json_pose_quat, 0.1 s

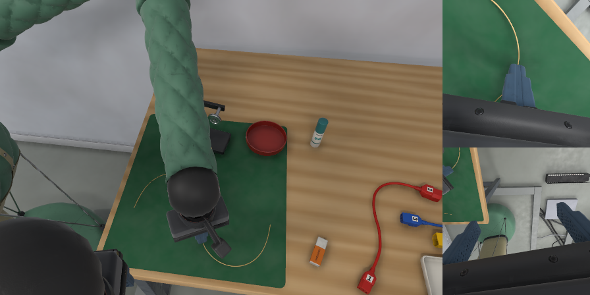R 585 -420 299, 0 0 -100, 0 -100 0, 110. L 669 -208 27, 0 0 -100, -97 -26 0, 0. Camera 696 -468 702, 4 59 -80, 100 -8 -1
{"right": {"position": [0.585, -0.420, 0.299], "rotation": [0.001, -1.000, 0.000, 0.001], "gripper": 0.110}, "left": {"position": [0.669, -0.208, 0.027], "rotation": [0.001, -0.793, 0.610, -0.001], "gripper": 0.000}}

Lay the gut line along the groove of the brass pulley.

{"right": {"position": [0.585, -0.420, 0.300]}, "left": {"position": [0.664, -0.195, 0.062], "rotation": [0.001, -0.821, 0.571, 0.000]}}
